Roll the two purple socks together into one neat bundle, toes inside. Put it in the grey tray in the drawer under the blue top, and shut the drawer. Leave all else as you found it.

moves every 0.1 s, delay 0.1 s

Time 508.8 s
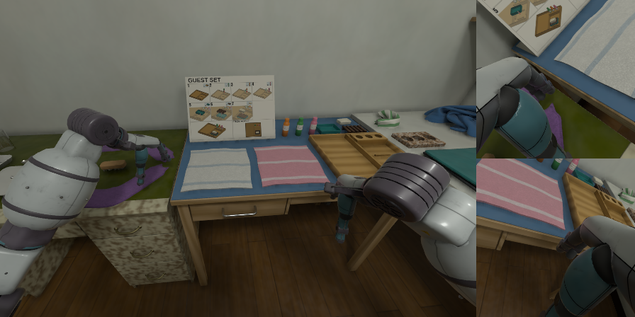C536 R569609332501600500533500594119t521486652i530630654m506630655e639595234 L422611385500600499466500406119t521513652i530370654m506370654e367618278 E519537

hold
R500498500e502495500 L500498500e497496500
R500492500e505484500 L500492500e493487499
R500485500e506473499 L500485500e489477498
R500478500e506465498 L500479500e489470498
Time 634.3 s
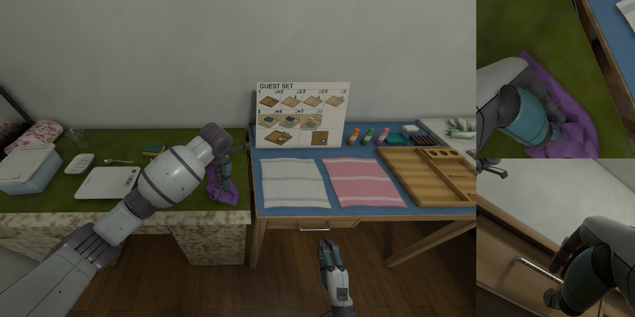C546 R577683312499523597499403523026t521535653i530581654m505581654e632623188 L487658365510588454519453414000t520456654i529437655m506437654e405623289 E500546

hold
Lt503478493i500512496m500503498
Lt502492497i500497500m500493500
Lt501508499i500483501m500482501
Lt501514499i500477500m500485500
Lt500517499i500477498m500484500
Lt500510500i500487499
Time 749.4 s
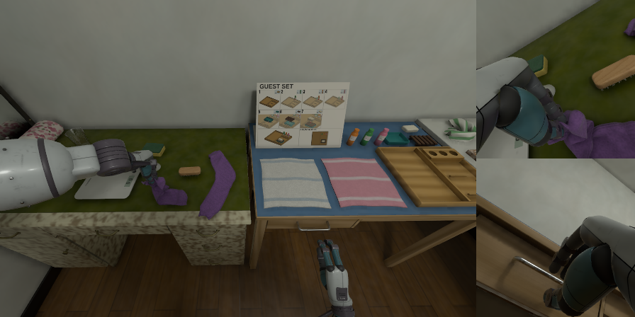C546 R577684312499523597499403523026t521535653i530581654m505581654e632623188 L415648368500600497516497401000t519453654i530438655m506438654e339552268 E500546

L511525500502505500500i498522490m501509495
L507516499501503500500t505476490i499512494m501501497
Lt503499497i500490501m500487500
L500500500t502516499i500478500m500476501
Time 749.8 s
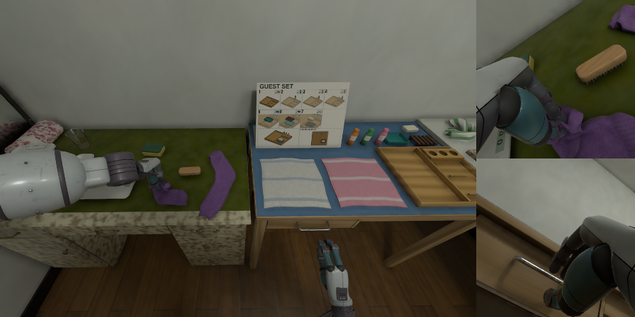C546 R577684312499524597499403524026t521535653i530581654m505581654e632623188 L418656368500600499510499401000t519452654i531437655m506436654e340556270 E500546

Lt502521500i499477500m500480501
Li499480499m500485501
Lt500508500i499492499m500494500
Li500498500m500498500
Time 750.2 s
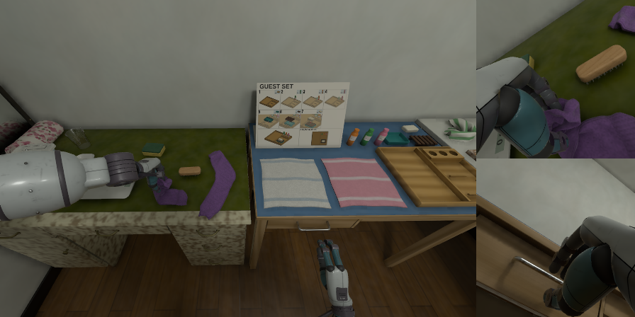C546 R577684312499523597499403523026t521535653i530581654m505581654e632623188 L418656368500600500510500401038t522471653i530413654m506414655e340556270 E500546

hold
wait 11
L500498500t500502501i500498500m500498500
L500489500
L501478499500501500500i500498500m500498500e496488496
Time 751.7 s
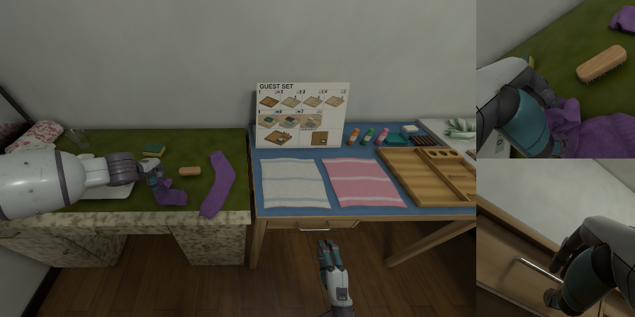C546 R577684312499523597499403523026t521535653i530581654m505581654e632623188 L418656368500600500510500401040t521472653i530413655m506412654e340556270 E500546

L502471494500504500500
L503471490500507500500
L502481492500506500500
hold
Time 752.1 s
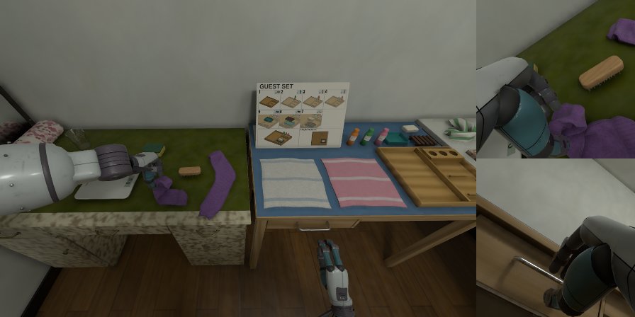C546 R577684312499523597499403523026t521535653i530581654m505581654e632623188 L419646366500600500505500400043t521474654i530411655m506410654e338552267 E500546

hold
hold
hold
hold
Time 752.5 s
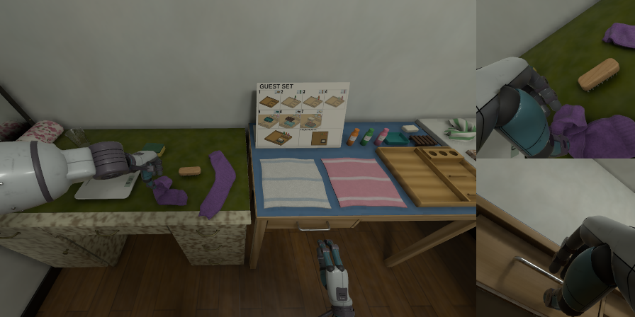C546 R577684312499523597499403523026t521535653i530581654m505581654e632623188 L419645365500600500503500400043t521474654i530411655m506410654e337551265 E500546

hold
hold
L504491488500508500500
L507482476500515500500
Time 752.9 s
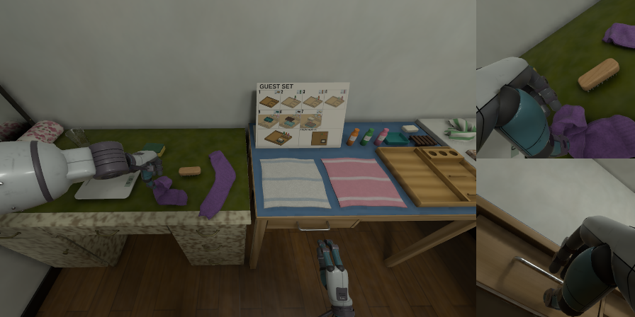C546 R577684312499523597499403523026t521535653i530581654m505581654e632623188 L419644365500600500503500400043t521474654i530411655m506410654e337551266 E500546

L507476469500519500500
L507479471500519499500
L505487482500513499500
hold
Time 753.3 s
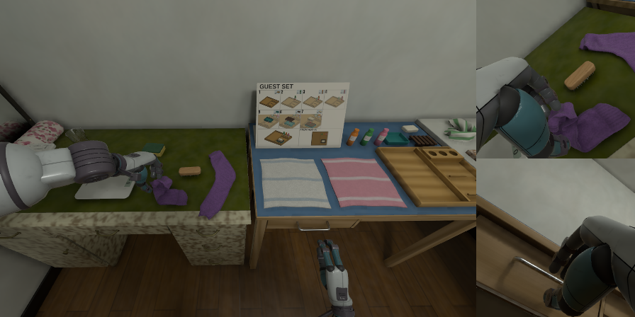C546 R577684313499523597499403523026t521535653i530581654m505581654e632624189 L422637355499600500479500402043t521474654i530411655m506410654e333547256 E500546

L500500500
hold
hold
hold
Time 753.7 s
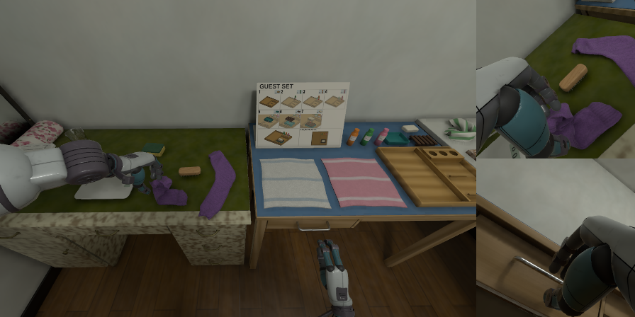C546 R577684312499523597499403523026t521535653i530581654m505581654e632623188 L422635353500600500475500403043t521474654i530411655m506410654e332547254 E500546

L503503500500508500500
L507506502500516500500e502495506
L509508503500520500500e503494509
L509507503500520500500e503496509
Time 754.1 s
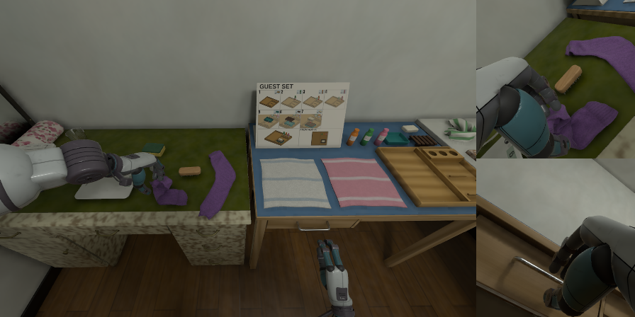C546 R577684312499523597499403523026t521535653i530581654m505581654e632623188 L424636353500600500465500406043t521474654i530411655m506410654e332546255 E500546

L509508502500520499500
L509508502500520499500
L509507503500519499500
L509507503500519499500
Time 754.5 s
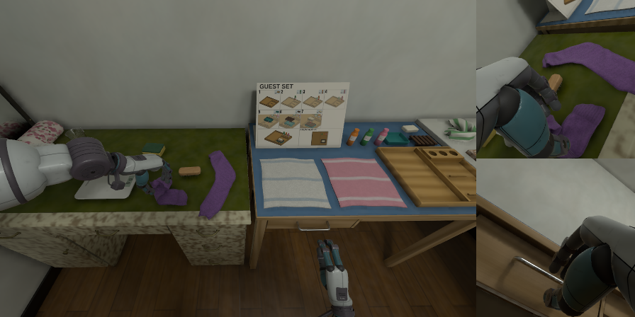C546 R577684312499523597499403523026t521535653i530581654m505581654e632623188 L428640354500600501440501420043t521474654i530411655m506410654e334545259 E500546

L509508503499520500500
L509508503499520500500
L509507503500520500500
L509507502500520499500
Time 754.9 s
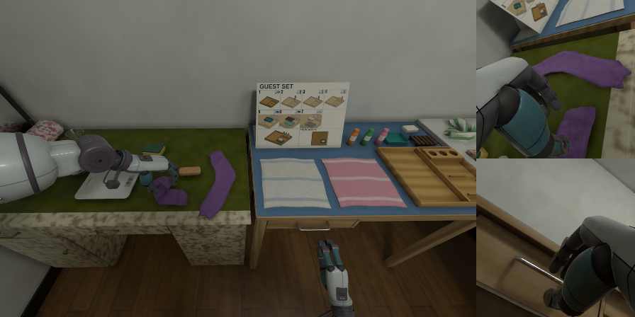C546 R577684312499523597499403523026t521535653i530581654m505581654e632623188 L431643355501600500420500440043t521474654i530411655m506410654e336545265 E500546

L509507502500520499500
L509508502500520500500
L509508503500520500500e511508519
L509508503500520500500e512508520
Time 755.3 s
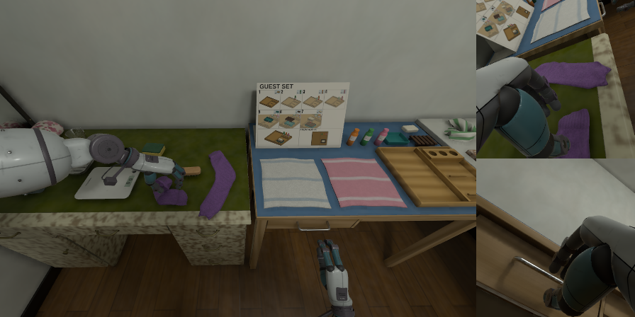C546 R577684312499523597499403523026t521535653i530581654m505581654e632623188 L435645356501600500407501464043t521474654i530411655m506410654e340548271 E500546

L509510503500520500500e514509522
L508514502500519500500
L506519502500514500500
L503524501499508500500
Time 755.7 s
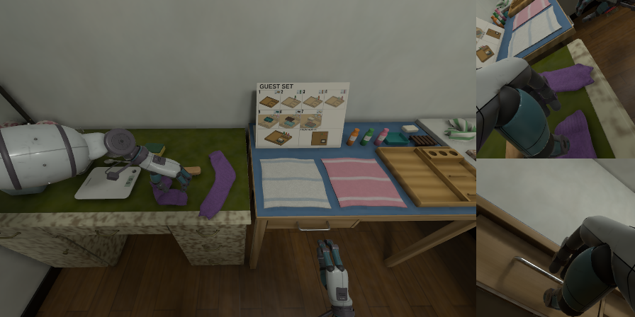C546 R577684312499523597499403523026t521535653i530581654m505581654e632624188 L439650357502600500400502492043t521474654i530411655m506410654e345552279 E500546

L501527500
L501524500500501500500
L500516500e503504503
hold
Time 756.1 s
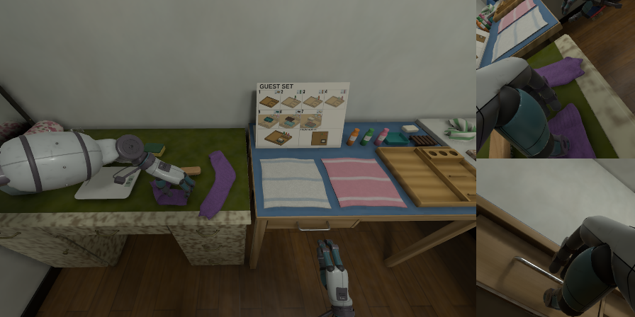C546 R577684312499523597499403523026t521535653i530581654m505581654e632623188 L440660357502600499400502499043t521474654i530411655m506410654e348558283 E500546

hold
hold
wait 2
L500501500
L500503501
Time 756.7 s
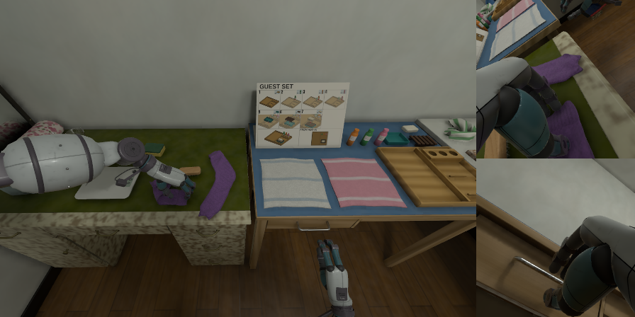C546 R577684312499523597499403523026t521535653i530581654m505581654e632624188 L440661357502600500400502499043t521474654i530411655m506410654e349558283 E500546

L500505501
L500505501
L500503500
L500504500
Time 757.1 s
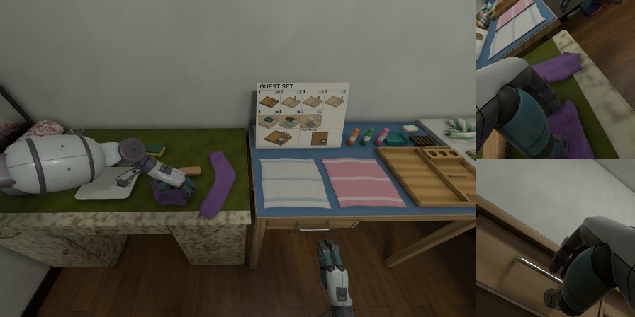C546 R577684312499523597499403523026t521535653i530581654m505581654e632624188 L440662358502600500400502499043t522474654i530411655m506410654e349559284 E500546

L500503500t500500499
hold
L499502500t500495500i500504500m500504500
L498502500t500496500i500505500m500505500
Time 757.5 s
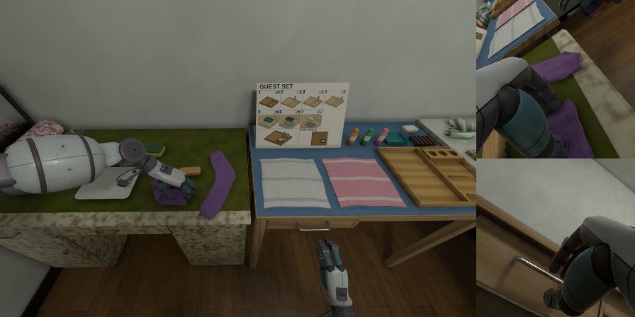C546 R577684312499523597499403523026t521535653i530581654m505581654e632624188 L440663358501600500400501499043t522474653i530411655m506410654e349559284 E500546

L497502500i500505500m500505500
L497503500t499496500i500505500m500505500
L497502500i500505500m500505500
L496502500t499497500i500505500m500505500
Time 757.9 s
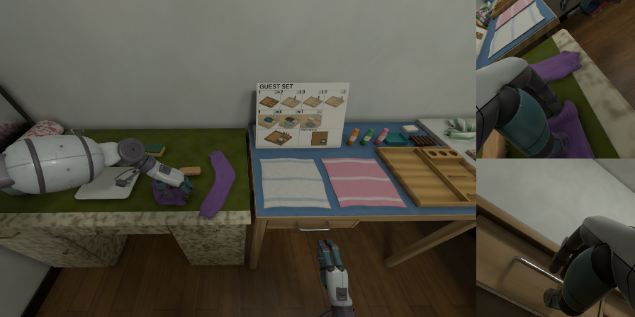C546 R577684312499523597499403523026t521535653i530581654m505581654e632624188 L439663358501600500400501499032t522469653i530417655m506417655e349559283 E500546

L496503500t499496500i500505500m500505500
L496502500i500505500m500505500
L497502500t500497501i500505500m500505500
L497502500t500497501i500506500m500505500
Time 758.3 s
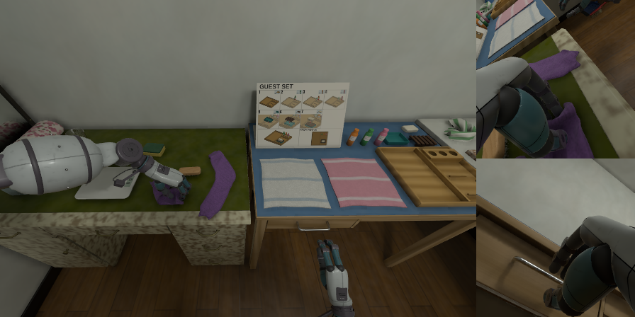C546 R577684312499523597499403523026t521535653i530581654m505581654e632624188 L437663358501600499400501499021t522464653i530423655m506423655e348559283 E500546

L496502500t500497500i500506500m500505500
L496503500t499495500i500506500m500505500
L496503500t499496500i500506500m500505500
L496502500i500506500m500505500
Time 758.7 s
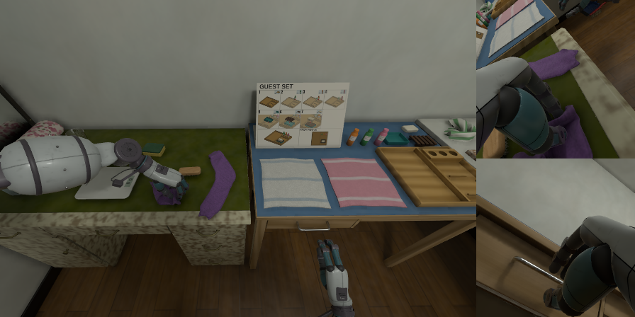C546 R577684312499523597499403523026t521535653i530581654m505581654e632624188 L436663358501600500400501499009t522459653i530430655m506429655e348559282 E500546

L496502500t499496500i500506499m500506499
L497502500t499496500i500507499m500506499
L497503500m500506500
Lt499495500i500504499m500505500
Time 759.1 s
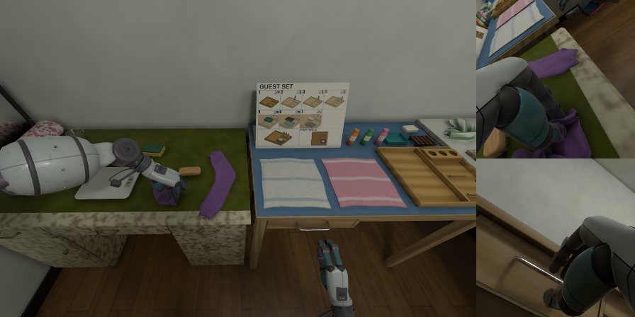C546 R577684312499523597499403523026t521535653i530581654m505581654e632624188 L435662358502600500400502499000t522455653i530434656m506435655e347559281 E500546

Lt500493498i499507498m500503499
Lt502480493i499516494m501507496
Lt503468487i498525490m501511494
Lt504465485i498526488m501512493
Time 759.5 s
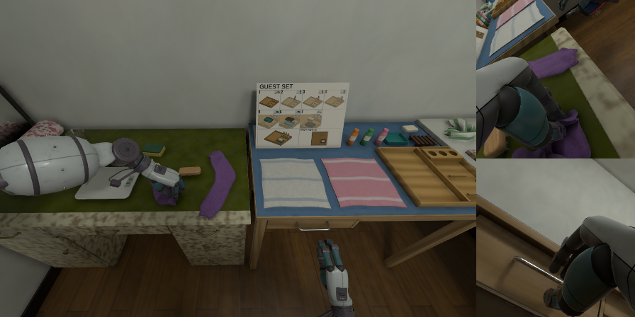C546 R577684312499523597499403523026t521535653i530581654m505581654e632624188 L435662358502600500400502499000t522454653i531435656m506437655e347559281 E500546

Lm501511494
hold
hold
hold
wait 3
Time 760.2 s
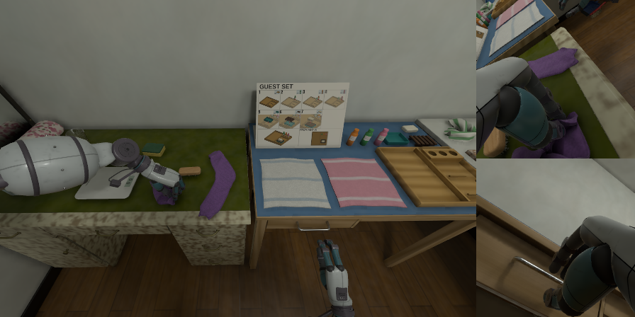C546 R577684312499523597499403523026t521535653i530581654m505581654e632624188 L434663358501600500400501499000t521453653i530436655m505438654e347559281 E500546

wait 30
L498488500
L496475500501500501500
L495465501
L495465501500499501500e493483493
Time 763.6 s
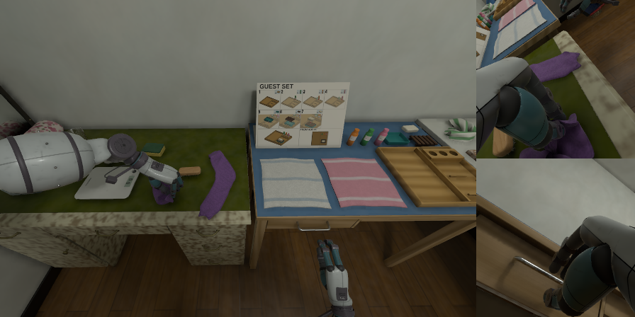C546 R577684312499523597499403523026t521535653i530581654m505581654e632624188 L433656358501600501400501499000t521453653i530436655m505438654e346557279 E500546

L495463501499497501500e493481493
L495462502500495501500e491481489
L494462501500493501500e491483488
L494461501499492501500e492485488
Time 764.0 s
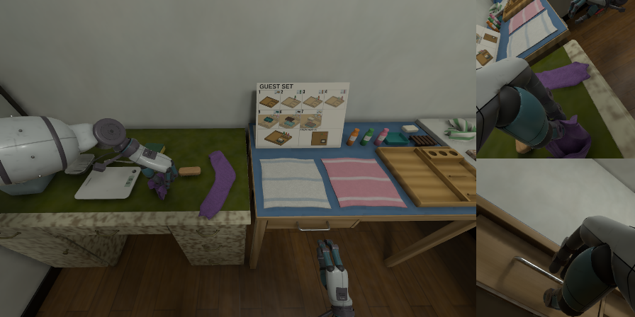C546 R577684312499523597499403523026t521535653i530581654m505581654e632623188 L431641358499600501400499494000t521453653i530436655m505438654e342550275 E500546

L494460501499491501500e493484489
L495460501500491501500e493484488
L496461501500491501500e493484488
L498461500499491501500
